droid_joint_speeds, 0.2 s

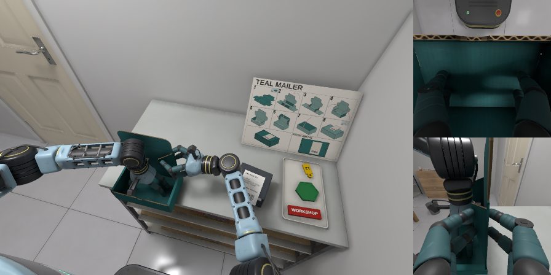R joints 32 41 -39 85 127 -66 6, 490 -79 941, -1 98 -20, 100 1 0, 20, tips 19 -20 130, 19 16 129, -19 16 129, -19 -16 128. L joints 62 14 -82 87 63 -89 -19, 437 -4 815, 0 0 -100, 0 100 0, 112, tips 19 66 131, 19 -66 131, -19 -66 131, -19 66 131. Torso joints 686. Base. Camera 148 -316 1548, 61 17 -78, 25 -97 -1

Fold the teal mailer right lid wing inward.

[0.06, -0.09, -0.03, -0.09, -0.04, 0.00, 0.01, 0.94, 0.000, 0.018, -0.004, 0.000, -0.023, -0.008, 0.000, -0.024, -0.006, 0.000, 0.029, -0.008, 0.00, 0.00, 0.00, 0.00, 0.00, 0.00, 0.00, 0.00, 0.000, 0.000, 0.000, 0.000, 0.000, 0.000, 0.000, 0.000, 0.000, 0.000, 0.000, 0.000, 0.000, 0.000, 0.000, 0.00]
